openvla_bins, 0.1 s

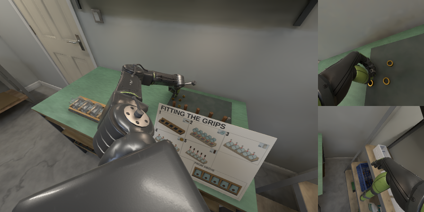R 520 117 38, 0 69 72, 91 -29 28, 96, tips 15 -12 123, 21 106 124, 4 106 125, -13 107 122, -28 104 102. L 126 -82 894, 1 69 72, 6 72 -69, 4, tips 16 -37 124, 24 -56 125, 6 -56 125, -10 -40 63, -21 -39 57. Base. Head 66 46. Camera 614, 0 -69 -72

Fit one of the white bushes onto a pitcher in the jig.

128 128 128 128 128 128 255 128 128 128 128 128 128 128 128 128 128 128 128 128 128 128 128 128 128 128 128 128 0 128 128 128 128 128 128 128 128 128 128 128 127 128 128 128 128 128 128 128 128
